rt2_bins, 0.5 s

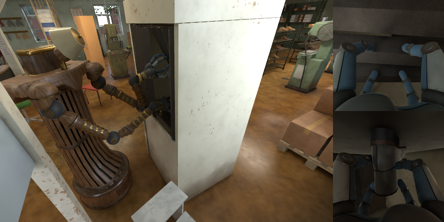R 698 418 956, 26 89 -37, -61 44 66, 95, tips 0 -65 178, 36 -1 177, 3 50 177, -57 -4 177. L 736 230 1409, 80 45 40, 59 -47 -66, 110, tips 0 64 179, 65 0 179, 0 -65 179, -65 0 179. Camera 1008 -854 1679, -22 82 -53, 97 24 -4

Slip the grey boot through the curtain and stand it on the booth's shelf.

0 127 125 126 128 127 126 151 128 128 128 128 128 128 128 128 128 128 128 128 128 128 128 128 128 128 110 128 128 128 128 128 128 128 128 128 128 128 128
